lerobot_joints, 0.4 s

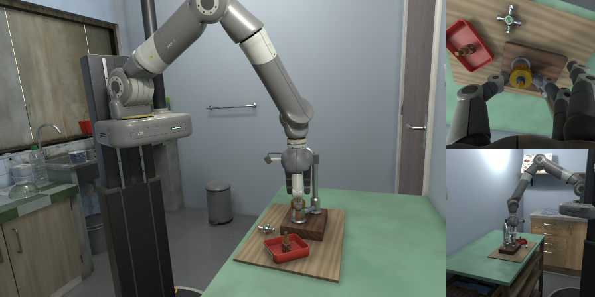R joints -19 54 25 104 -50 36 -64, 468 339 117, 0 1 -100, -58 82 1, 41, tips 0 -33 176, 30 96 176, 0 31 178, -30 98 175. Torso joints 892. Base. Camera 980 -363 473, -77 61 -20, 63 77 -8
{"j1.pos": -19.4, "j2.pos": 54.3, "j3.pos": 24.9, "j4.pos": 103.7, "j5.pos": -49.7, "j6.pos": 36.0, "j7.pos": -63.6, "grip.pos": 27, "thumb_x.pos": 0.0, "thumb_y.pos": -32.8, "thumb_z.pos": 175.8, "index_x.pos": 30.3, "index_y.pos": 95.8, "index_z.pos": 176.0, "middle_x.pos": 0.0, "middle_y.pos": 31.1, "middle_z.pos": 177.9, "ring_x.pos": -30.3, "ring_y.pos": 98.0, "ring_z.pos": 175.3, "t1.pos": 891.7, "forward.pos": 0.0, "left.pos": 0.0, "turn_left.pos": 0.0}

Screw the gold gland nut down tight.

{"j1.pos": -18.2, "j2.pos": 54.8, "j3.pos": 26.5, "j4.pos": 103.6, "j5.pos": -52.1, "j6.pos": 37.0, "j7.pos": -71.2, "grip.pos": 28, "thumb_x.pos": 0.0, "thumb_y.pos": -34.8, "thumb_z.pos": 175.9, "index_x.pos": 30.3, "index_y.pos": 96.4, "index_z.pos": 176.2, "middle_x.pos": 0.0, "middle_y.pos": 33.0, "middle_z.pos": 178.1, "ring_x.pos": -30.3, "ring_y.pos": 98.4, "ring_z.pos": 175.6, "t1.pos": 891.7, "forward.pos": 0.0, "left.pos": 0.0, "turn_left.pos": 0.0}
